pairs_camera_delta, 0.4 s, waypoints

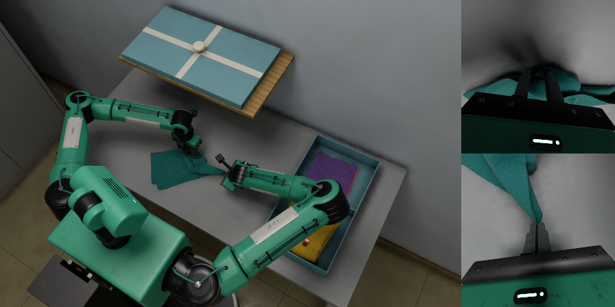R -9 85 1610, -24 4 97, 53 -83 16, 2. L -164 -12 1674, 7 49 87, 86 42 -31, 26. Base. Camera 1452, -8 -50 -86

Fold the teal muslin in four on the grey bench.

R: position x=+0 y=+0 z=+0 rotation rx=-0.4 ry=-0.3 rz=+0.1 grip=-2 | L: position x=+1 y=+3 z=+8 rotation rx=+0.2 ry=+0.0 rz=-0.1 | base forward=+0 left=+0 turn_left=+0.0
